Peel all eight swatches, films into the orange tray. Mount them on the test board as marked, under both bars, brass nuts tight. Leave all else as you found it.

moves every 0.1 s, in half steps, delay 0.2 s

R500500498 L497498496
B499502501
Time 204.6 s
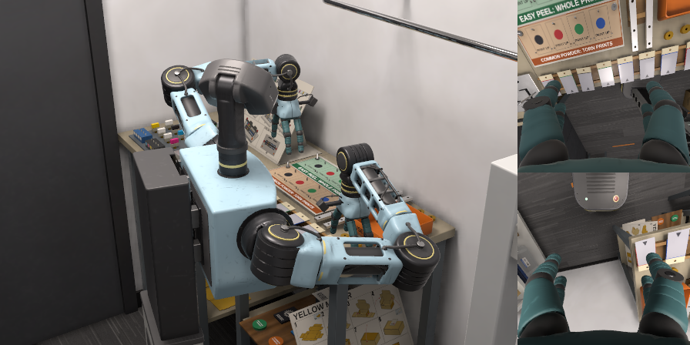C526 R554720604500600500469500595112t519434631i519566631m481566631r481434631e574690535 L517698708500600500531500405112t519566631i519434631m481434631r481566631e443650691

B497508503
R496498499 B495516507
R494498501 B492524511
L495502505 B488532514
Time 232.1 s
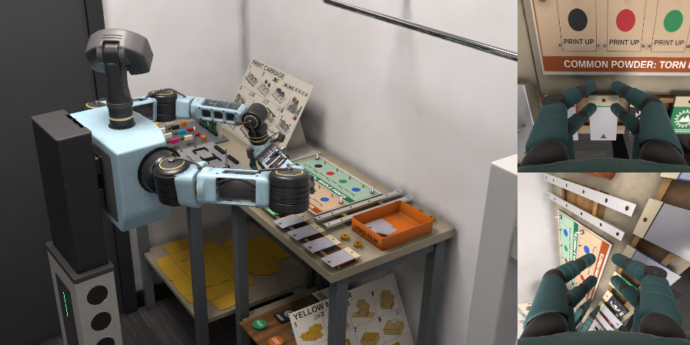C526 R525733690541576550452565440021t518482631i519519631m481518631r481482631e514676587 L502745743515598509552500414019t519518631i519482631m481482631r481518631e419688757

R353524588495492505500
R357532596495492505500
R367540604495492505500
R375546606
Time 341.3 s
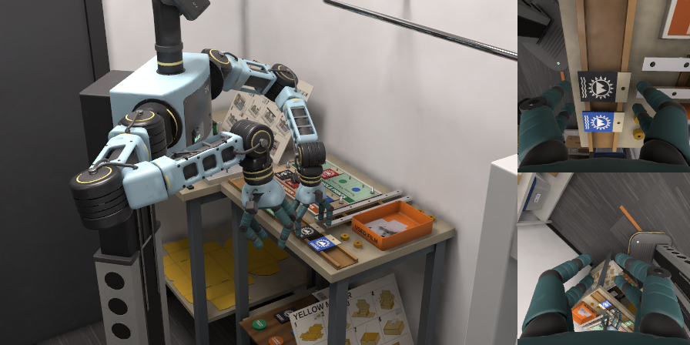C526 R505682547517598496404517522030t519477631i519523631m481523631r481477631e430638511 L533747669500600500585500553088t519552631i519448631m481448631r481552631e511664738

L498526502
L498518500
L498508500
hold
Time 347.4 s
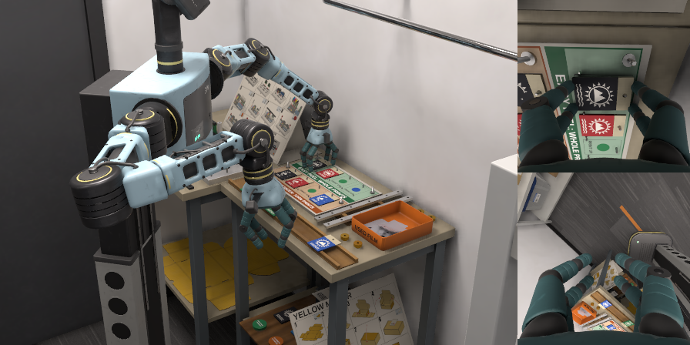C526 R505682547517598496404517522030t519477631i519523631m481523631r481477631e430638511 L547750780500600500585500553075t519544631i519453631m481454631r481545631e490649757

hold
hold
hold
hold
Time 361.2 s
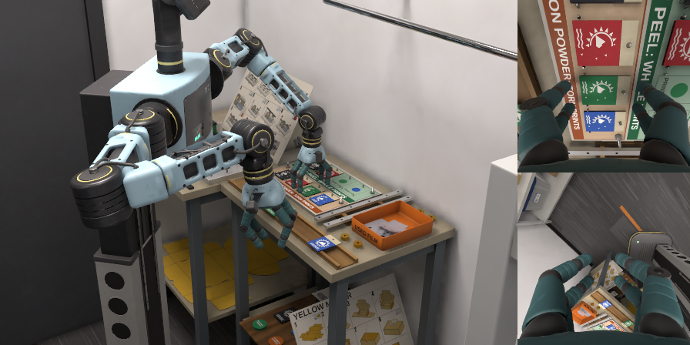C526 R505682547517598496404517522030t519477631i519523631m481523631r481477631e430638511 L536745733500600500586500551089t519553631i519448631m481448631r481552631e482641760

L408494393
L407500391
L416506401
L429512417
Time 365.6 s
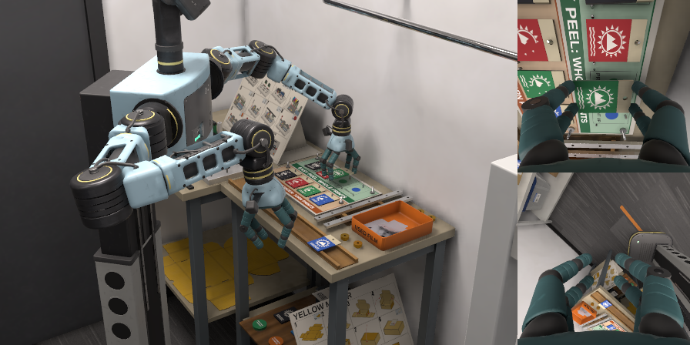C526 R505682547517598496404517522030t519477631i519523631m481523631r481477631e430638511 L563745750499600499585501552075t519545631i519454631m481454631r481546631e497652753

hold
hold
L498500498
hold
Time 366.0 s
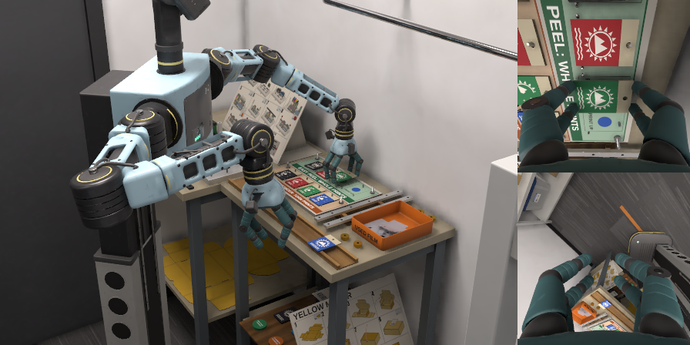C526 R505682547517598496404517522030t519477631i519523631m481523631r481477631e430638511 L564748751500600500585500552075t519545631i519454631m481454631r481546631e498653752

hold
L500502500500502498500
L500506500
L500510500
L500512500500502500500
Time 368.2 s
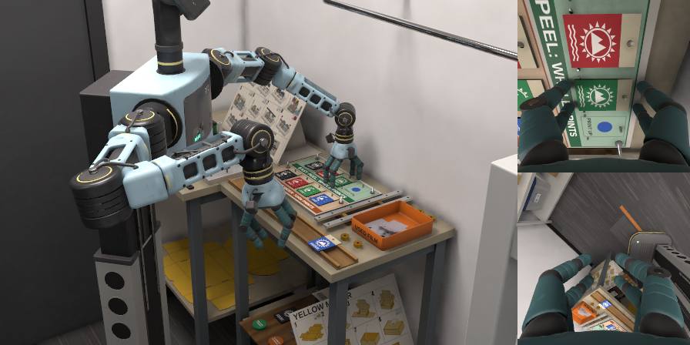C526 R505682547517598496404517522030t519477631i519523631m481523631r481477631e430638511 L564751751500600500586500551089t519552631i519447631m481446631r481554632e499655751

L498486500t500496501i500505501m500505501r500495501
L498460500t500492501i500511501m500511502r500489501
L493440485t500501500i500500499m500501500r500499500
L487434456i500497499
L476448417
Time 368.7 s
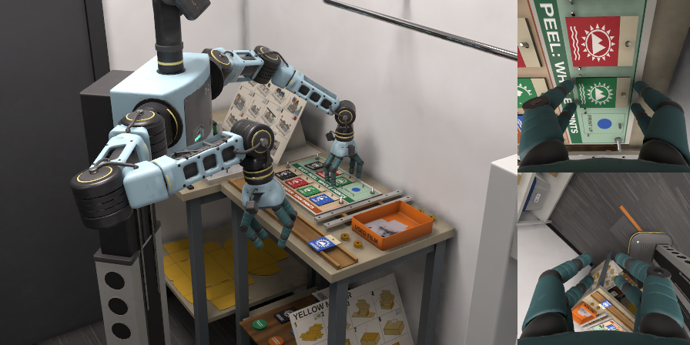C526 R505682547517598496404517522030t519477631i519523631m481523631r481477631e430638511 L564746751500600500586500551078t519548632i519453632m481453632r481548632e497653753

L469468380
L463486352
L460496339500498500500i500499500
L457498335
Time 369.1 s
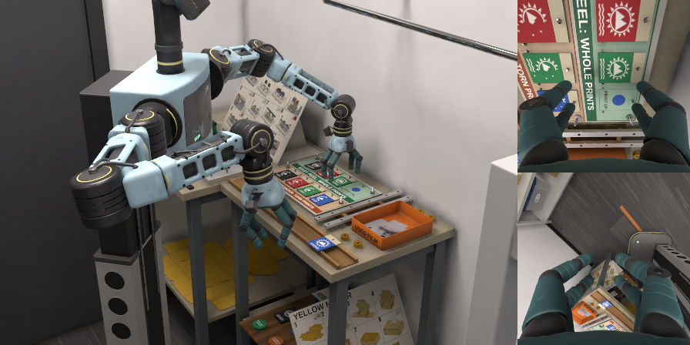C526 R505682547517598496404517522030t519477631i519523631m481523631r481477631e430638511 L560740734501600500586499551088t519552631i519449631m481448631r481551631e495650755

L457500333
L455498336
L455500336
L457498335e558536445
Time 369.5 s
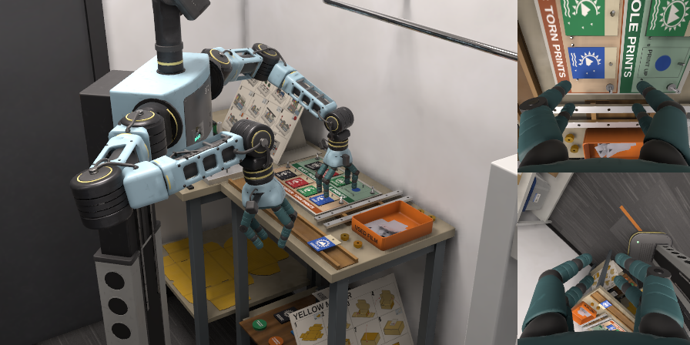C526 R505682547517598496404517522030t519477631i519523631m481523631r481477631e430638511 L554740707501600501586499551088t519552631i519448631m481448631r481552631e500654751

L457500335498498500500
L458498337
L458498339
L461504353
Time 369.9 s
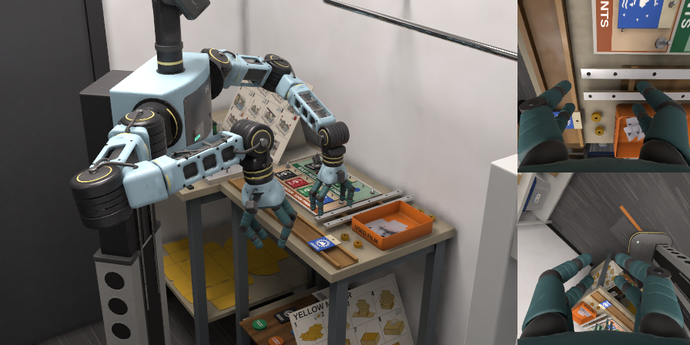C526 R505682547517598496404517522030t519477631i519523631m481523631r481477631e430638511 L549740683501600501585499552088t519552631i519448631m481448631r481552631e507658744

L465516374
L473528410
L482538444
L490536473
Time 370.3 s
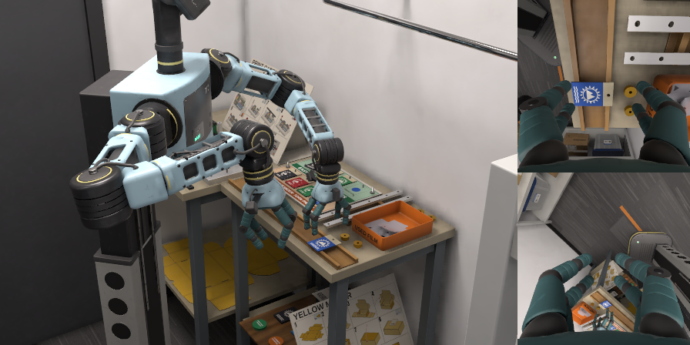C526 R505683547517598496404517522030t519477631i519523631m481523631r481477631e430638511 L543742657500600501585499552088t519552631i519448631m481448631r481552631e517668727

hold
hold
L498502502
hold
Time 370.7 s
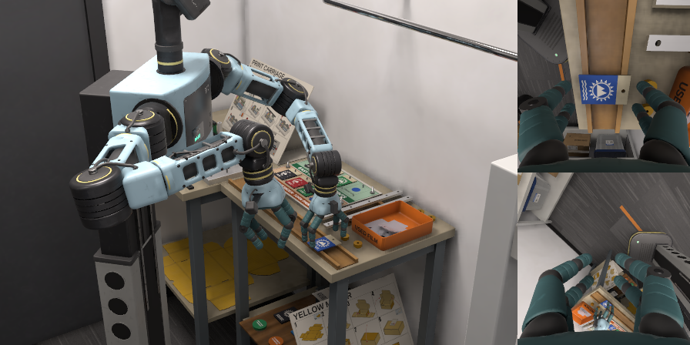C526 R505682547517598496404517522030t519477631i519523631m481523631r481477631e430638511 L542747654500600501585499552088t519552631i519448631m481448631r481552631e518670724

hold
L498510502
L498520502
L498528502
L498526502
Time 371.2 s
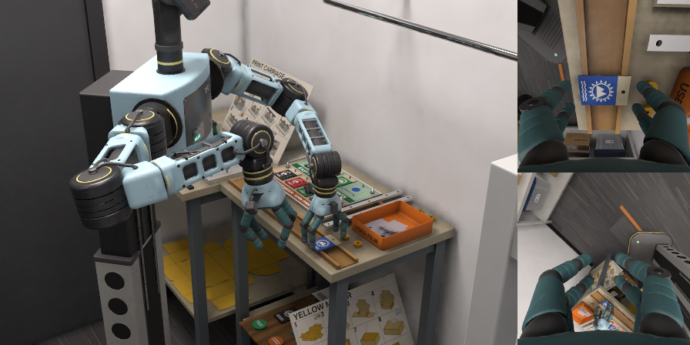C526 R505682547517598496404517522030t519477631i519523631m481523631r481477631e430638511 L542748654500600500585499552088t519552631i519448631m481448631r481552631e518671724

L498518502
hold
hold
hold
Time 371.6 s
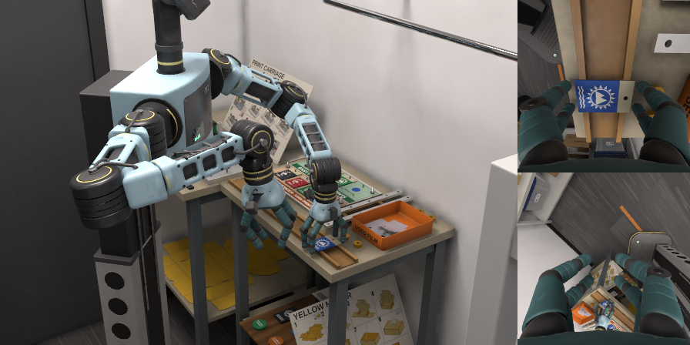C526 R505682547517598496404517522030t519477631i519523631m481523631r481477631e430638511 L542752654500600500585499552088t519552631i519448631m481448631r481552631e517672723

Lt500494500i500506500m500506500r500495500
Lt500488500i500512500m500512500r500489500
Lt500488500i500512500m500512500r500489500
Lt500501500i500501500m500501500r500499500
Lt500497500i500507500m500507500r500494500
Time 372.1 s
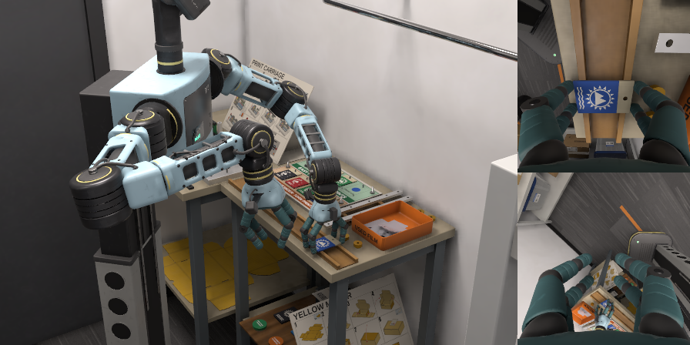C526 R505682547517598496404517522030t519477631i519523631m481523631r481477631e430638511 L542752654501600500585499552078t519547631i519453631m481453631r481547631e517672723

Lt500492500i500515500m500514500r500487500
L498496502t500488500i500518500m500518500r500483500
L498476502r500483500
L499452504
L505436515
L512434536
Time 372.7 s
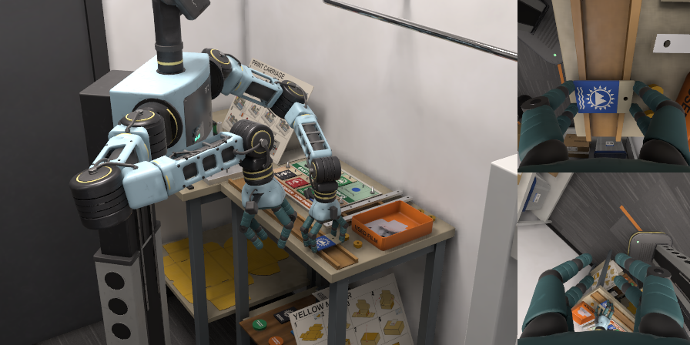C526 R505682547517598496404517522030t519477631i519523631m481523631r481477631e430638511 L542750654501600500585499552075t519546631i519455631m481455631r481546631e517672723

L527450572e489458553
L541472608e476454568
L551490634
L558498649
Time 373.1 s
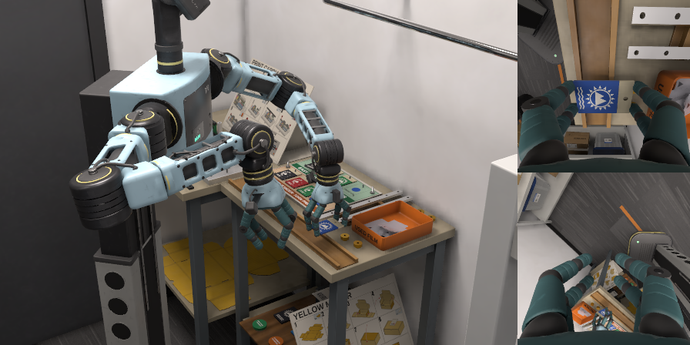C526 R505683547517598496404517522030t519477631i519523631m481523631r481477631e430638511 L545740664501600500585499552075t519546631i519455631m481455631r481546631e516665732

L559500653
L559498653
L559498653500500500500
L559498653
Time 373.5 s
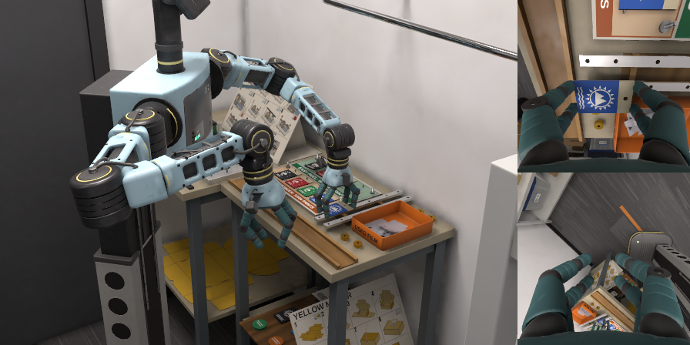C526 R505682547517598496404517522030t519477631i519523631m481523631r481477631e430638511 L555740688500600500585500552075t519546631i519455631m481455631r481546631e508659743

L561498653
L559498653
L556498648
L551502634
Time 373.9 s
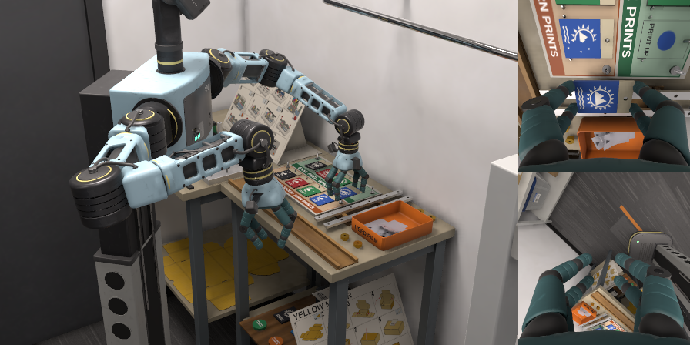C526 R505682547517598496404517522030t519477631i519523631m481523631r481477631e430638511 L565740714500600499585501552075t519546631i519455631m481455631r481546631e503655749

L541516608
L531530577
L518542545
L506544521
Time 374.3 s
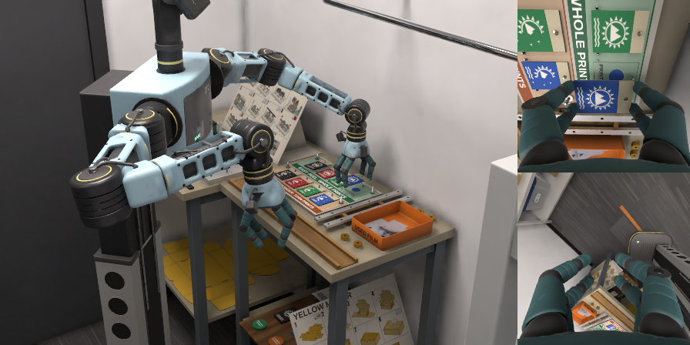C526 R505682547517598496404517522030t519477631i519523631m481523631r481477631e430638511 L572741732500600499585501552075t519546631i519455631m481455631r481546631e503655749

L501534506
hold
hold
hold
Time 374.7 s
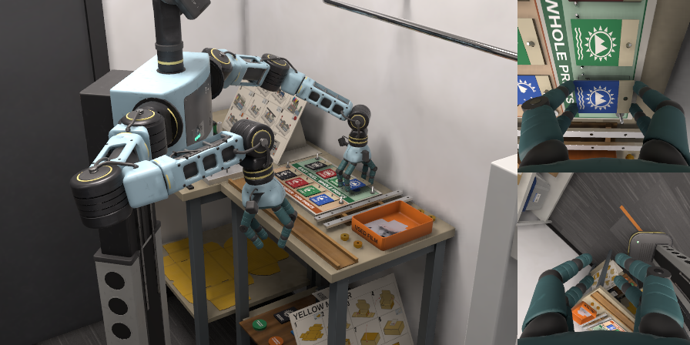C526 R505682547517598496404517522030t519477631i519523631m481523631r481477631e430638511 L573748736500600499585500552075t519546631i519455631m481455631r481546631e505659746

hold
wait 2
L498500498500502500500
L496504499
L496506499
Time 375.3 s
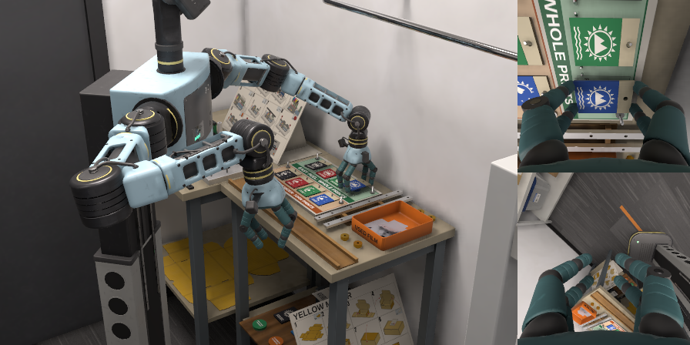C526 R505682547517598496404517522030t519477631i519523631m481523631r481477631e430638511 L573748736500600500585500552075t519546631i519455631m481455631r481546631e505659746

L498510500
L498510500
L498510500
hold
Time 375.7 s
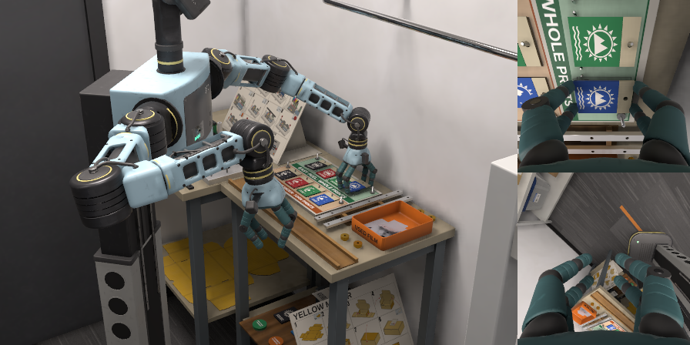C526 R505682547517598496404517522030t519477631i519523631m481523631r481477631e430638511 L573750736500600500586500551075t519546631i519455631m481455631r481546631e505659745

hold
L498500498
hold
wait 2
Lt500492500i500512500m500512500r500487500
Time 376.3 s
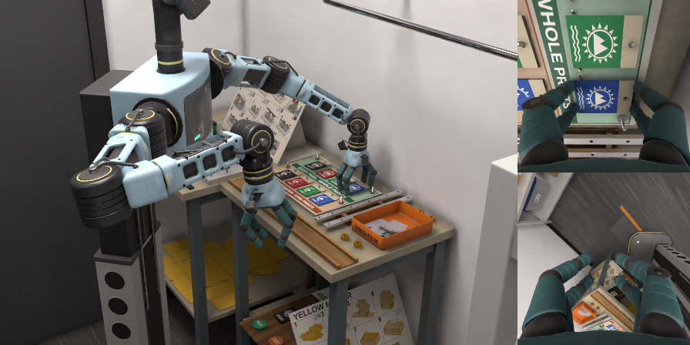C526 R505682547517598496404517522030t519477631i519523631m481523631r481477631e430638511 L573751736500600500586500551076t519546631i519454631m481454631r481546631e506660745

Lt500497500i500504500m500504500r500496500
L498498500t500501500i500499500m500499500r500501500
Lt500503500i500497500m500497500r500503500
Lt500505500i500495500m500495500r500505500
Lt500506500i500495500m500494500r500506500
Lt500504500m500496500r500503500
Lt500501500i500498500
hold
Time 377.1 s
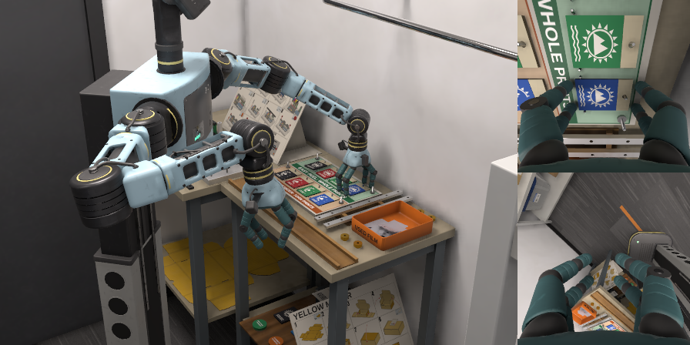C526 R505682547517598496404517522030t519477631i519523631m481523631r481477631e430638511 L573751736500600500586500551087t519552631i519449631m481449631r481552631e506660745

hold
L498494500
L496472501
L492450510
L474446542
L451456580500498500500
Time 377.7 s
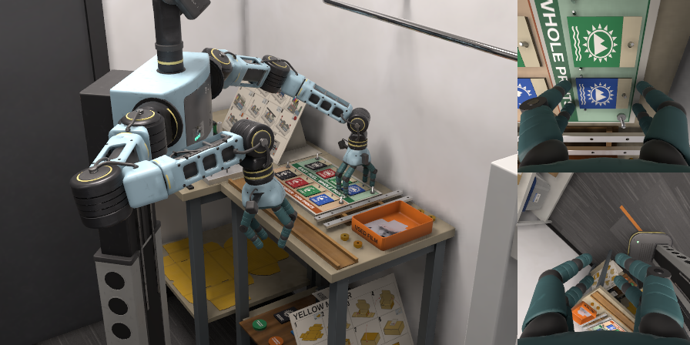C526 R505682547517598496404517522030t519477631i519523631m481523631r481477631e430638511 L573747736500600500586500551088t519552631i519448631m481448631r481552631e505658746

L430474615
L416486636500496500500
L412494645500496500500
L412498645500496500500
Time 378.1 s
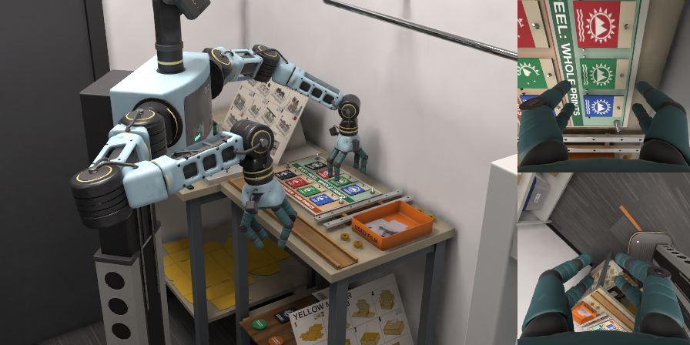C526 R505682547517598496404517522030t519477631i519523631m481523631r481477631e430638511 L563742752500600500585500552088t519552631i519448631m481448631r481552631e495651754

L420502633500496502500
L431506617
L452520582
L470530549502498500500
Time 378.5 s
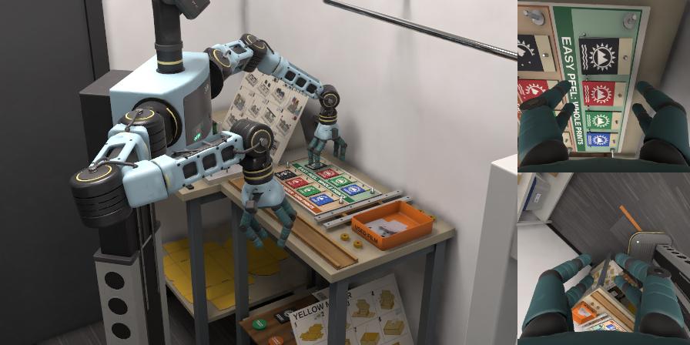C526 R505682547517598496404517522030t519477631i519523631m481523631r481477631e430638511 L550743774500600500584500554088t519552631i519448631m481448631r481552631e487646758

L484528522
hold
hold
hold
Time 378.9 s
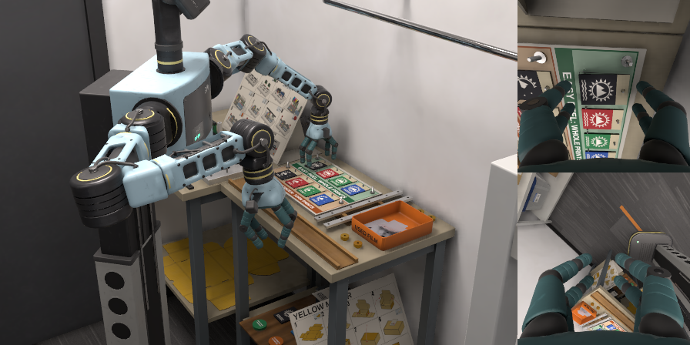C526 R505682547517598496404517522030t519477631i519523631m481523631r481477631e430638511 L546747781500600500584500555088t519552631i519448631m481448631r481552631e488647758

hold
hold
hold
L499498496
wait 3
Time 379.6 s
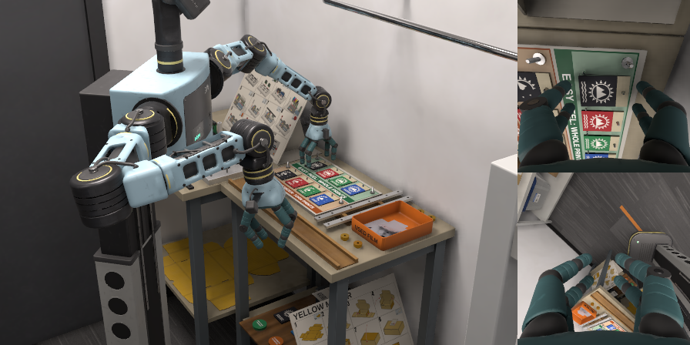C526 R505682547517598496404517522030t519477631i519523631m481523631r481477631e430638511 L546747781500600500584500555088t519552631i519448631m481448631r481552631e488647758

L498512500
L496524501
L496524501
L498514500
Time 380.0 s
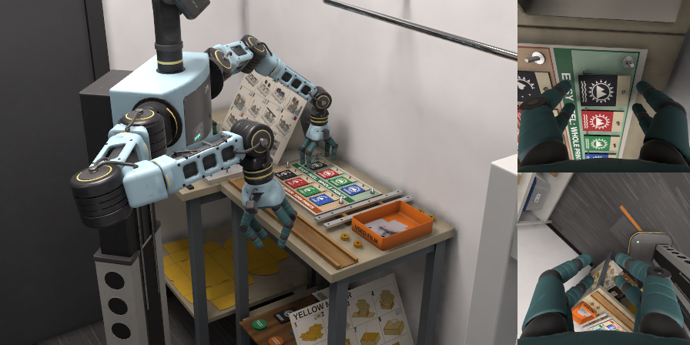C526 R505682547517598496404517522030t519477631i519523631m481523631r481477631e430638511 L546749780500600500584500555088t519552631i519448631m481448631r481552631e488648758

hold
hold
hold
Lt500495500i500506500m500505500r500495500
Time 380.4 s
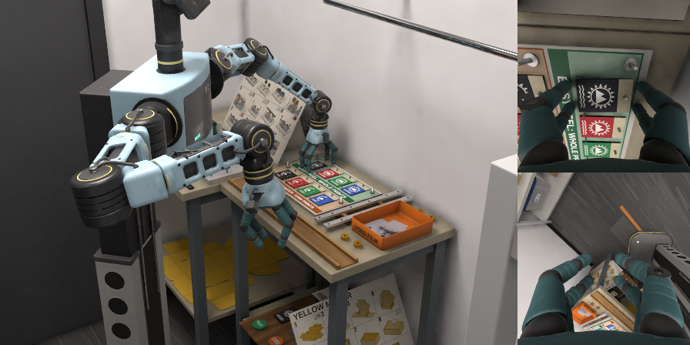C526 R505682547517598496404517522030t519477631i519523631m481523631r481477631e430638511 L546751781500600500584500555088t519552631i519448631m481448631r481552631e489650757

Li500510500m500510500r500490500
Lt500495500i500505500m500505500r500495500
Lt500495500i500504500m500504500r500496500
Lt500495500i500503500m500504500r500496500
Lt500497500i500505500m500505500r500495500
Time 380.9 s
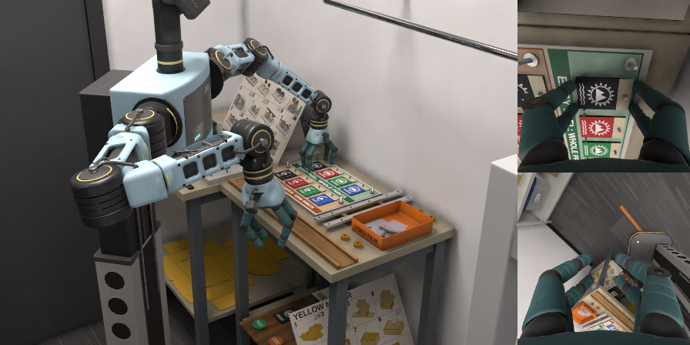C526 R505682547517598496404517522030t519477631i519523631m481523631r481477631e430638511 L546751781500600500584500555074t519545631i519455631m481455631r481545631e489649757

Lt500496500i500509500m500510500r500491500
L498498498500502500500m500509500
L496500501500504500500t500494500i500510500m500510500r500490500
L496502501500506500500t500492500i500510500m500510500r500490500
L498502502500506500500
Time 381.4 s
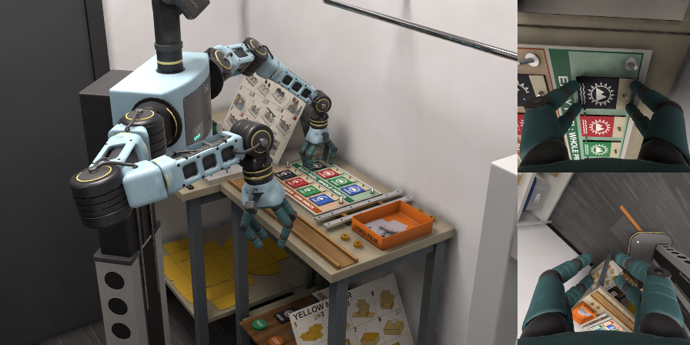C526 R505682547517598496404517522030t519477631i519523631m481523631r481477631e430638511 L546750780500600500584500554063t519541631i519462631m481461631r481539631e489649757

Li500506499r500493499
Lt500498500i500503500m500503500r500495500
Lt500499500i500502500m500502500r500497500
Li500501500m500501500r500498500
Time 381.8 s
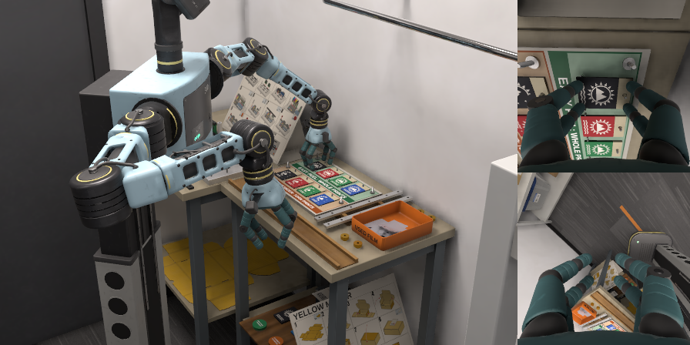C526 R505682547517598496404517522030t519477631i519523631m481523631r481477631e430638511 L546750781500600500585500552058t518538631i519464631m481463631r481537631e489649757

Lt499500500r500499500
Lt500501500i500500499m500500499
L498490498t500497499i500505499m500505499r500494499
L499464496t500494500i500510499m500510499r500489499
L506442478500512500500t500492499i500513498m500513498r500486498
L514430450500530500500
L523430417498552500500
L531434393498568500500
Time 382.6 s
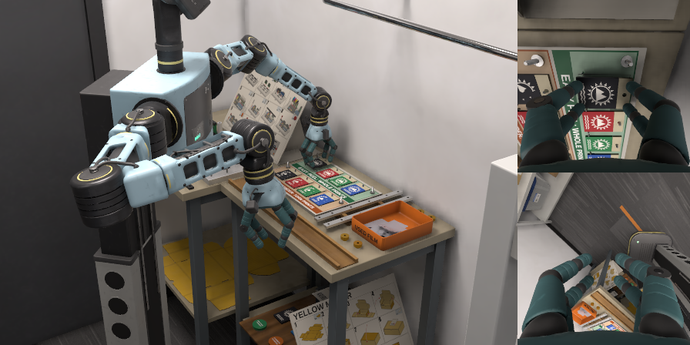C526 R505682547517598496404517522030t519477631i519523631m481523631r481477631e430638511 L547745779500600500587500549058t518538631i519464631m481464631r481537631e486645759

L538438380498576500500
L542442371500580500500
L544446368500582500500
L545448366500582500500
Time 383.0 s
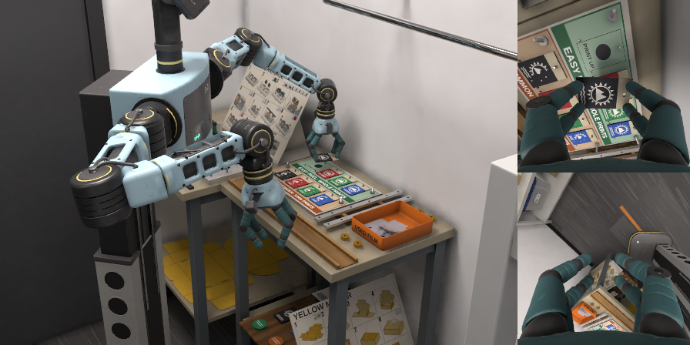C526 R505682547517598496404517522030t519477631i519523631m481523631r481477631e430638511 L552734762500600500599500514057t518537631i519464631m481464631r481537631e485642759

L545450366498582500500
L545450366498580500500e552524477
L546452368498580500500
L546452368500580500500
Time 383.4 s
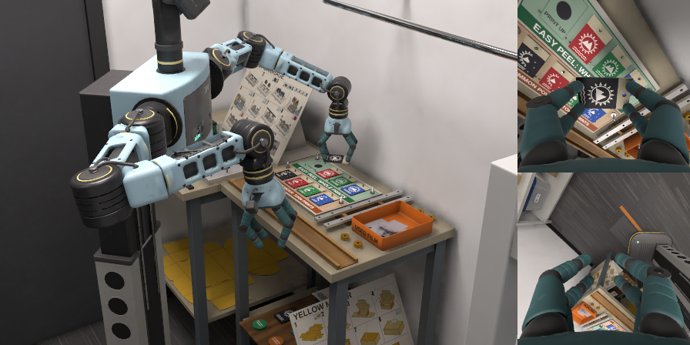C526 R505682547517598496404517522030t519477631i519523631m481523631r481477631e430638511 L559727743500600500596500473057t518537631i519464631m481464631r481537631e489644758

L543456374500576500500
L540458387500568500500
L532466407500554500500
L522474432500540500500
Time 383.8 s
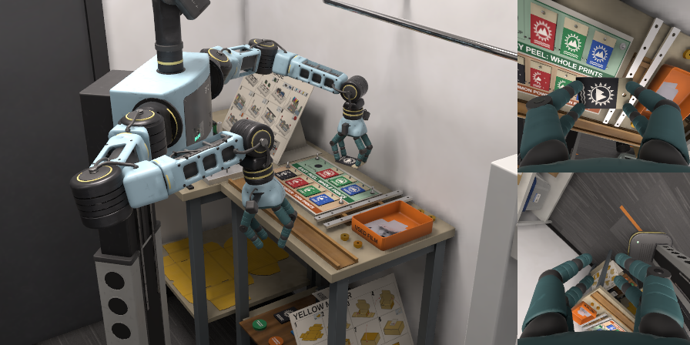C526 R505682547517598496404517522030t519477631i519523631m481523631r481477631e430638511 L569718719500600500571500430057t518537631i519464631m481464631r481537631e502649751

L513484454498528500500
hold
L500496492498506498500
L498498498
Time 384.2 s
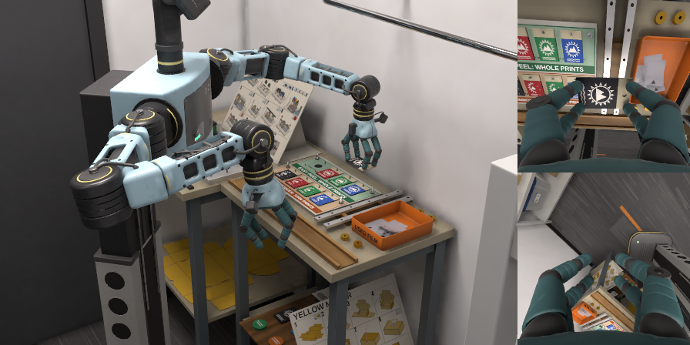C526 R505682547517598496404517522030t519477631i519523631m481523631r481477631e430638511 L573714708499600500553501415057t518537631i519464631m481464631r481537631e507651746

hold
hold
L498500500
R498508500e502510500 L498508500e504508497
